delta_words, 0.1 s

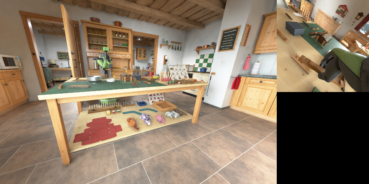R -477 63 1662, 2 100 2, 59 1 -81, 15, tips 16 31 124, 23 61 125, 7 61 125, -10 42 56. Base. Camera 988, 1 27 96, 100 -2 0

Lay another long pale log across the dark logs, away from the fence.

R right 0 tipaway 0 close 15t502515496i499492498m499493497r500499500 B489500442
